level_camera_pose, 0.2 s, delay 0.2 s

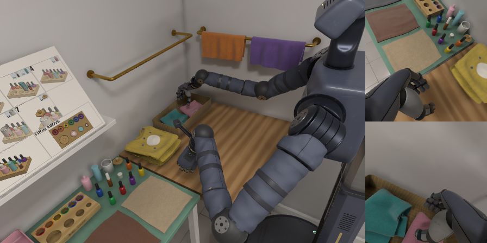R -52 749 1268, -12 99 5, -69 -13 72, 54, tips 15 13 125, 21 81 125, 4 82 125, -13 82 121, -28 84 109. L -39 726 773, 6 68 73, 62 -60 51, 32, tips 15 -23 124, 21 -70 125, 4 -70 125, -13 -70 122, -28 -73 109. Base. Camera 858, -5 58 82, 100 8 0
R487687567488599505431487572054t500500500i500500500m500500500r500500500l500500500 L490682443506568573562440551032t500500500i500500500m500500500r500500500l500500500 B500500500

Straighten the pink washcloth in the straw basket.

R494691575491600500437494578054
